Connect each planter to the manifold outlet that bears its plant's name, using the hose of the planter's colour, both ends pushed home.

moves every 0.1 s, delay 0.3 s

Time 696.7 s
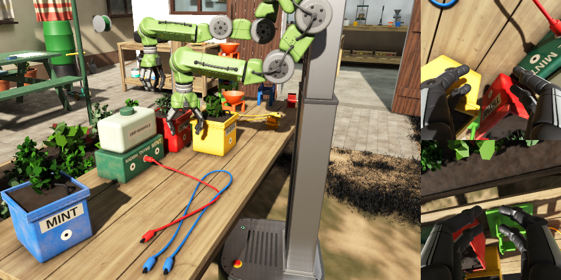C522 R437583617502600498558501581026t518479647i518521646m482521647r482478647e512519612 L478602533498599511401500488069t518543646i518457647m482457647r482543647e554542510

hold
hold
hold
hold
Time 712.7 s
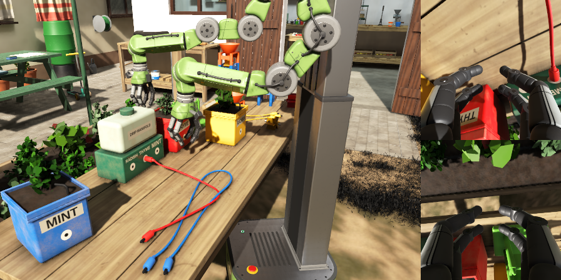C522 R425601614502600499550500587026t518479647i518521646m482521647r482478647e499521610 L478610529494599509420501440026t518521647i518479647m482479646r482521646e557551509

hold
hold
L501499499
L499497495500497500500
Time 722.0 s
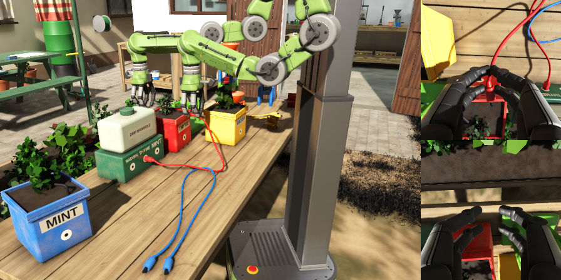C522 R430599598505600498544499590026t518479647i518521646m482521647r482478647e503524604 L487592547503600498458500409000t519504646i518494647m482484646r482512645e552544513

R508530474499497499500 L500541510
R506529482499498499500 L499539508500501500500
R504525491 L499530505
R502518496 L500520502501501501500
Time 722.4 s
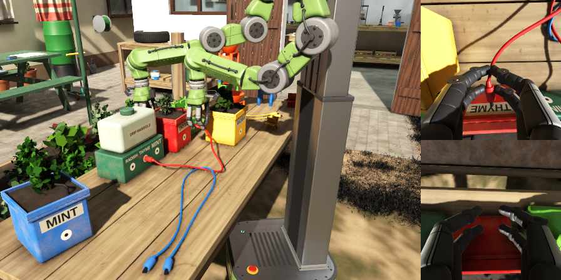C522 R436612579509600497536499593026t518479647i518521646m482521647r482478647e503529597 L490608553503600499453500412000t519504646i518494647m482484646r482512645e554550513

R501509499 L500509500
R501502500
hold
hold
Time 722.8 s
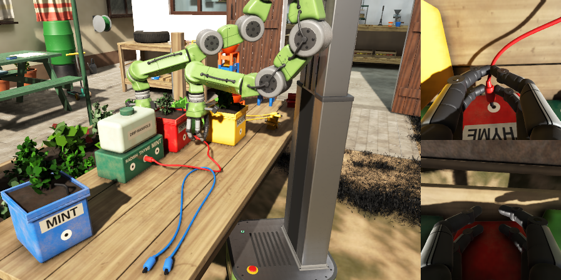C522 R437622576511599497535499594026t518479647i518521646m482521647r482478647e501531594 L490619555503600499452501412000t519504646i518494647m482484646r482512645e553554514

hold
R500499501499500501500 L500499499500499500500
R499499501 L499498498499498499500
L498497499
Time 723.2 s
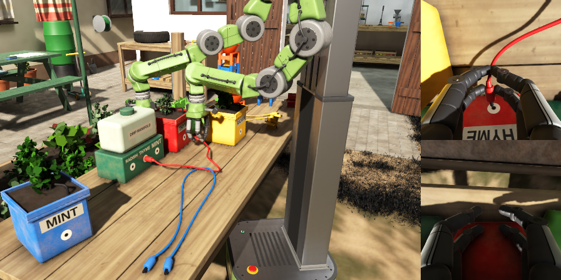C522 R437622576510599497535500594026t518479647i518521646m482521647r482478647e501532594 L490619555503600499452501412000t519504646i518494647m482484646r482512645e553554514

R501499500 L498498500
R503499499 L498500501
R504499499 L497500502
R504499499 L496499502
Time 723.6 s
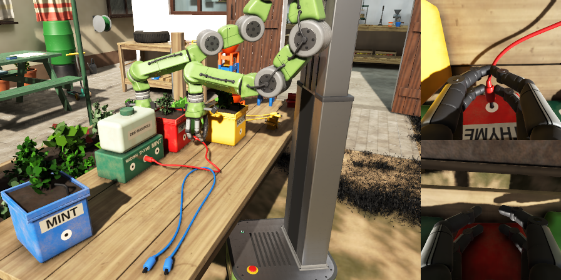C522 R436622576509599496535501594026t518479647i518521646m482521647r482478647e501532594 L489619554504600498453500412000t519504646i518494647m482484646r482512645e552554514

R504500499 L495499502501500501500
L495500502501500502500
L495501502501500502500
hold
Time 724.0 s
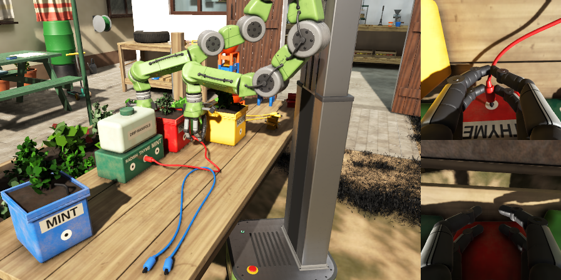C522 R437622576509599496535501594026t518479647i518521646m482521647r482478647e502532594 L487619555504600498453500412000t519504646i518494647m482484646r482512645e551553515

hold
L498498501500500501500i500538473
hold
hold
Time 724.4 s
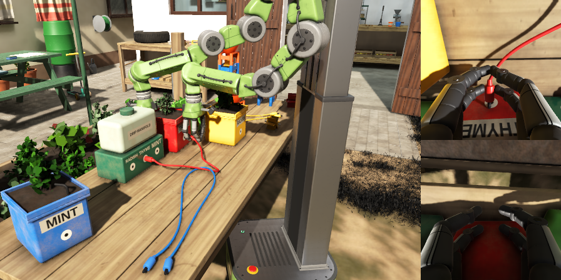C522 R437622576509599496536501593026t518479647i518521646m482521647r482479647e502532594 L486620555502600499453501412000t518503646i518494647m482485646r482512645e550554515

Lt500478487i500533478m500533482r500470483
Lt500485491i500525485m500524488r500478489
R503500499 L496498502501500502500t500492495i500515492m500515494r500487495
R504500499 L494497503501500503500t500500499i500504498m500505499r500497500
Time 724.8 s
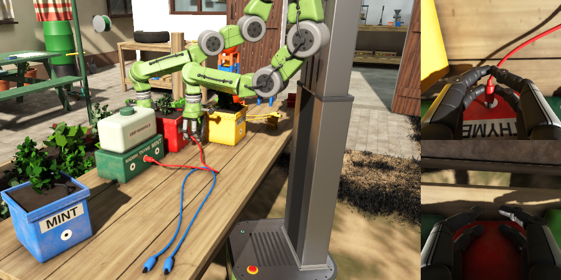C522 R437622576509599496536501593026t518479647i518521646m482521647r482479647e502532594 L486620555502600499453500412000t518503646i518494647m482485646r482512645e550554515

R506501498m500500499 L493497504r500497499
R508502497r500499500 L494497503i500504498
R510502497 L495498503i500504498r500495498
R512503496 L495497502
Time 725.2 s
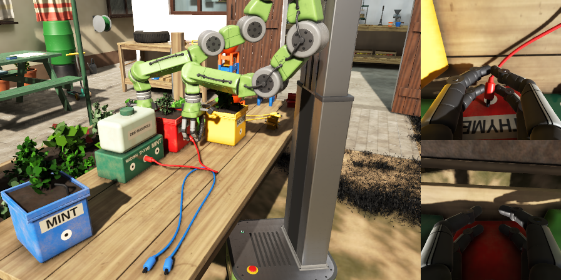C522 R437622576509599496536501593026t518479647i518521646m482521647r482479647e502532594 L484619556500600500453500412000t519506646i518494647m482484647r482514647e550554515

R514504495 L494497502t500490495i500516492m500515494r500486494
R515505495 L493496503t500472481i500539470m500536476r500464476
R516505495 L493496503t500460465i500551443m500548454r500452453
Lt500459462i500552438m500546452r500454451
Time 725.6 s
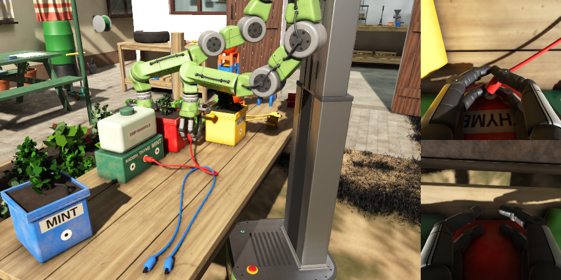C522 R438622576509599495536501593026t518479647i518521646m482522646r482479646e503533594 L482619557499600500454500411000t519506646i518493647m482489645r482510645e549554516

Rr500498500 Lt499460464i500552440m500545454r500455454
Rm500500501 Li500553440
Lt499461466
Lt500461466
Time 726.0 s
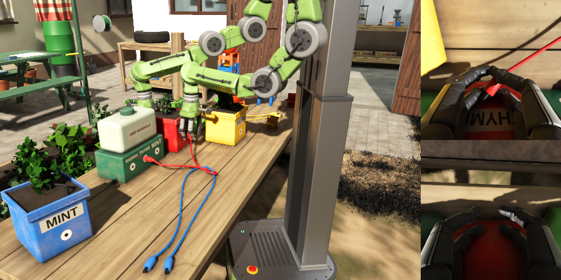C522 R438622575509599495537501593026t518479647i518521646m482522646r482479646e504533595 L482619557497600501456500410000t519502643i518494646m482495642r482503641e550554515

Li500554439
Lt500460466
Rr500498501
R510505496
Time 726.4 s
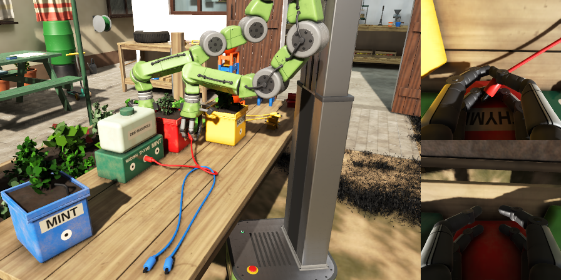C522 R439622575509599495537501593026t518479647i518521646m482522647r482479646e504533594 L482619557496600502456500410000t518502643i518494646m482495642r482503641e551554515

R507504497 L494497503
R504502498 L496498502t500461467i500554441m500545456r500456456
R502501500r500497501 L498499501t500471479i500545460m500536471r500465472
R498499501m500499500 L499499501t500496496i500515489m500510494r500492495
R496499502 L499499502t500516503i500488500m500487504r500515504
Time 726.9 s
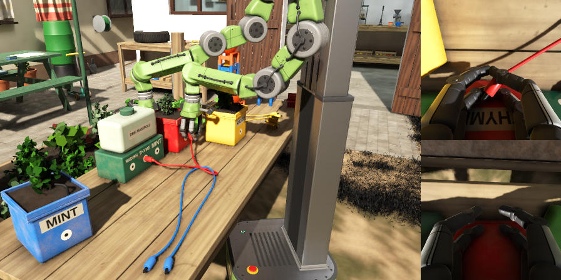C522 R439622575510599495537501593026t518479647i518521646m482522647r482479646e504533594 L482619556495600502456500410000t518502643i518494646m482495642r482503641e551554515

R495499502 L499499502t500518503i500484501m500484504r500519505
R495500503r500501500 Lr500520505
R495499502m500501500r500502499 L499499502t500509502r500515503
L499499501t500504500r500510501
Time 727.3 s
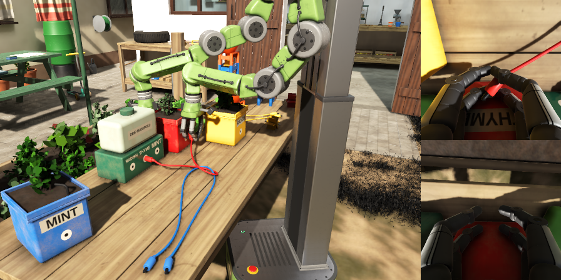C522 R439622575510599496536501593026t518479647i518521646m482521647r482477647e503532594 L483619556497600502455500411000t519507644i518494644m482493643r482506642e551554515

hold
Lt500499500r500502500
Lt500498499i500503499m500502499r500498499
Lt500494499i500508498m500508498r500491498
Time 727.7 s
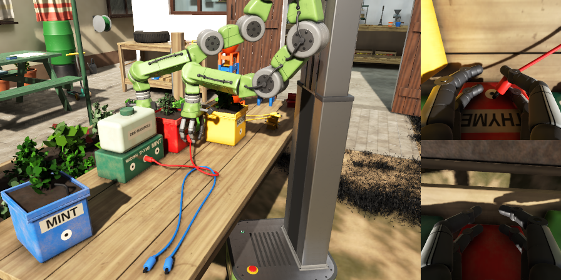C522 R437622576509599496535501594026t518479647i518521646m482522647r482478647e501532594 L483619556498600501454500411027t519523647i518479647m482479646r482527648e550554515

L502499500t500496499i500506498m500505499
L506499498t500501500i500499500m500499500r500495499
L509500497t500504501i500493502m500493502r500500501
R501499501 L512501495r500501501
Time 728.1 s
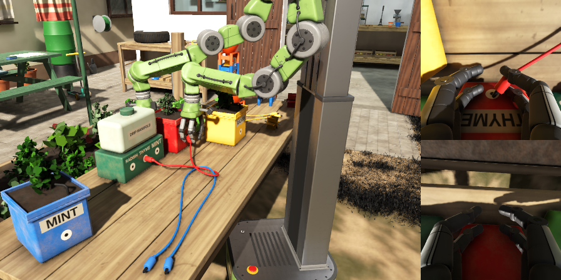C522 R437622576509599496535501594026t518479647i518521646m482522647r482479646e501532594 L483619556498600501454500411023t519521646i518481646m482481646r482526647e550554515

L513501494m500496501
L512501494i500498500
L511501495
L509501496
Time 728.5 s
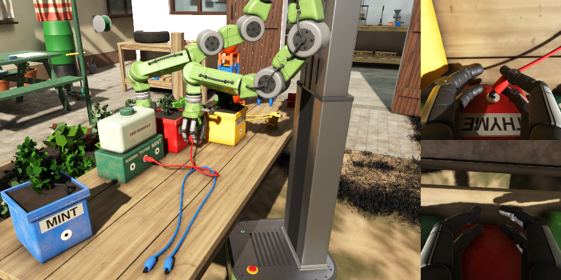C522 R436622576509599496535501594026t518479647i518521646m482522647r482479646e501532594 L486619555499600500453500411027t519522647i518479647m482479647r482523647e552554514

hold
L502500499
L501499500
hold
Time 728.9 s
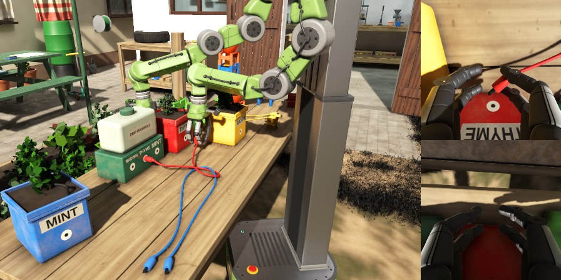C522 R437622576509599496535501594026t518479647i518521646m482522647r482479646e501532594 L490620553499600500453500412029t519522647i518477647m482477647r482523647e556555512

hold
hold
hold
hold
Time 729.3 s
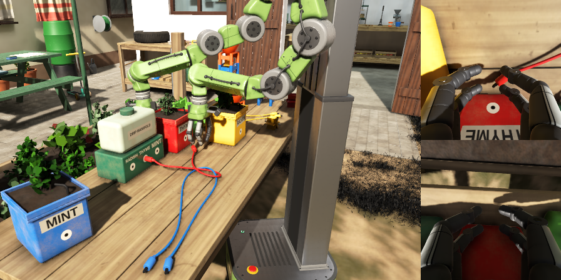C522 R437622576509599496535501594026t518479647i518521646m482522647r482479646e501532594 L491620552499600500453500412029t519522647i518477647m482477647r482523647e557555512

L501493499500501500500t500499500i500501500m500501500r500498500
L501487497500502500500
L501483491500506500500
L501482483500511500500i500501500
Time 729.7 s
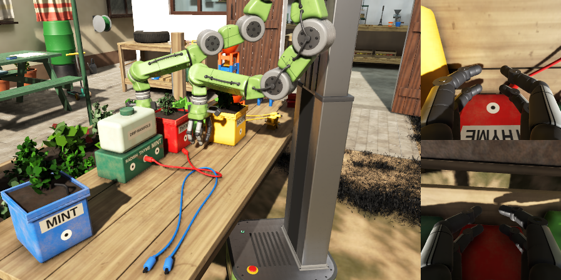C522 R437622576509599496535501594026t518479647i518521646m482522647r482479646e501532594 L491620552499600500453500412029t519522647i518477647m482477647r482523647e557555512

L499483476500519500500
L496486472500525500500
L491490472499529500500
L486494475499531500500
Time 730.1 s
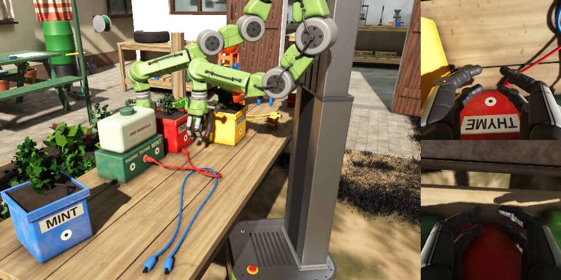C522 R437622576509599496535501594026t518479647i518521646m482522647r482479646e501532594 L491614549499600500446500416027t519521647i518478647m482478647r482521647e558553510

L484500480499531500500
L485505485499529500500
L488509490499523500500
L491512494500516500500
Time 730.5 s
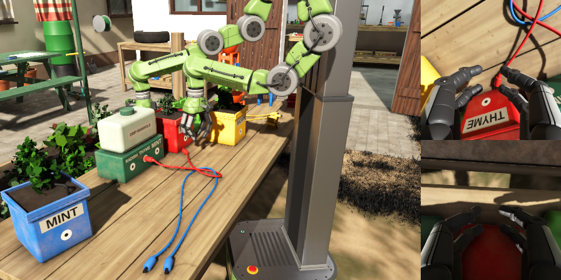C522 R437622576509599496535501594026t518479647i518521646m482522647r482479646e501532594 L487610538500600501418500443027t519521647i518478647m482478647r482521647e559551509

L496514497500509501500
L499514498500505501500
L501509499
hold
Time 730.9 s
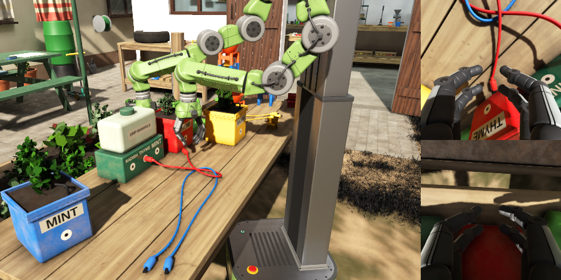C522 R436622576509599496535501594026t518479647i518521646m482522647r482479646e501532594 L482613533501600500404501473027t519521647i518479647m482478647r482521647e555550510

hold
L500502500500501500500
L499506500500503500500
L498511500500506500500
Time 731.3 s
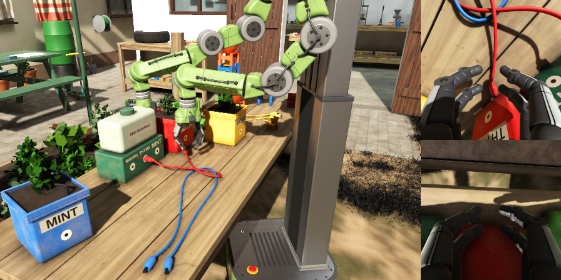C522 R437622576509599496535501594026t518479647i518521646m482522647r482479646e501532594 L481617532500600500403500478027t519521647i518479647m482478647r482521647e555551510

L497515500499507500500
L498518500499506500500
L499518500500504501500
L500515500
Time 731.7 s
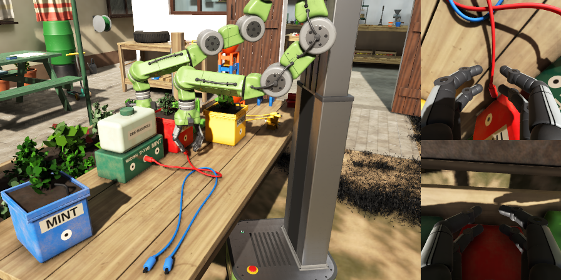C522 R437622576509599496535501594026t518479647i518521646m482522647r482479646e501532594 L480620532500600500402500482027t519521647i518479647m482478647r482521647e554552510

L500510500
L501506500500500500500
hold
hold
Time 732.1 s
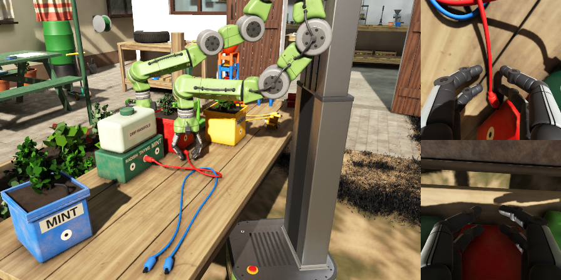C522 R436622576509599496535501594026t518479647i518521646m482522647r482479646e501532594 L479627532500600500401500488027t519521647i518479647m482478647r482521647e553553511

Lt500497500i500503500m500503500r500497500
Lt500495500i500505500m500505500r500495500
Lt500495500i500505500m500505500r500494500
Lt500495500i500505500m500505500r500494500
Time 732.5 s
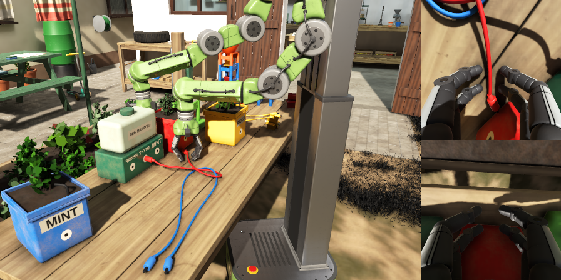C522 R437622576509599496535501594026t518479647i518521646m482522647r482479646e501532594 L479628532500600500401500488027t519521647i518479647m482478647r482521647e553554511

Lt500495500i500505500m500505500r500494500
Lt500495500i500505500m500505500r500494500
Lt500495500i500505500m500505500r500494500
Lt500495500i500505500m500505500r500494500
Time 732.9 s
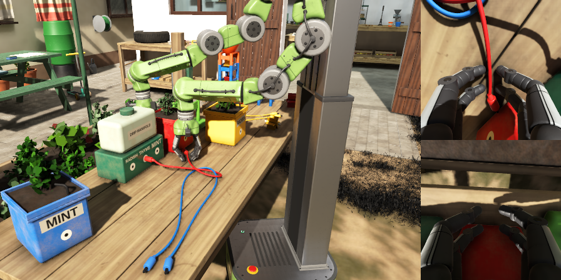C522 R437622576509599496535501594026t518479647i518521646m482522647r482479646e501532594 L479628532500600500401500488014t519515647i518484647m482484647r482515647e553554511

Lt500495500i500505500m500505500r500494500
Lt500495500i500506500m500506500r500494500
Lt500494499i500507499m500507499r500493499
Lt500493499i500508499m500508499r500492499
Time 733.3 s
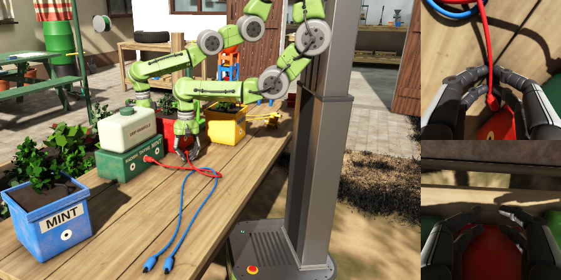C522 R437622576509599496535501594026t518479647i518521646m482522647r482479646e501532594 L479628532500600500401500488004t519509647i518489647m482489647r482510647e553554511

Lt500494498i500508497m500508497r500492497
Lt500488495i500516493m500516493r500484493
Lt500483491i500524488m500524488r500476487
Lt500481490i500526486m500526486r500474486
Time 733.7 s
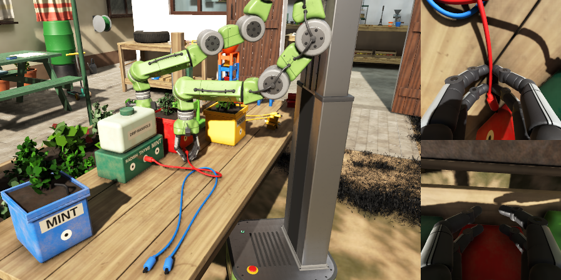C522 R437622576509599496535501594026t518479647i518521646m482522647r482479646e501532594 L479628532500600500401500488002t519508649i518490649m482489649r482509649e553554511

Li500526487m500526487
Lt500482491
hold
hold
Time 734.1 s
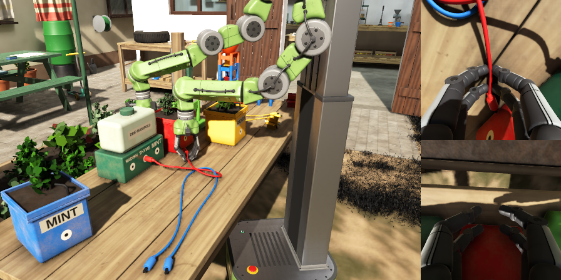C522 R437622576509599496535501594026t518479647i518521646m482522647r482479646e501532594 L479628532500600500401500488001t518507648i518490648m482489648r482509648e553554511

L503497500
L506493500500498500500
L510492502500494500500
L516495503500489500500
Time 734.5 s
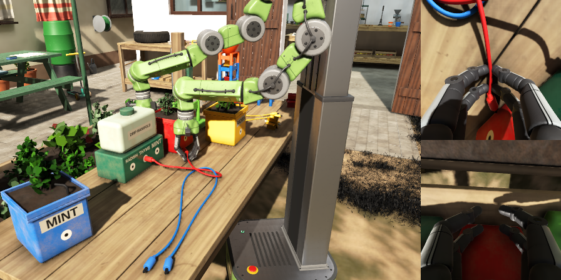C522 R437622576509599496535501594026t518479647i518521646m482522647r482479646e501532594 L479628532500600500401500488001t518507648i518490648m482489648r482509648e553554511

L521499505500485500500
L522499506500483500500e516499495
L521500506500484500500e514498495
L519501504500486500500e512499495
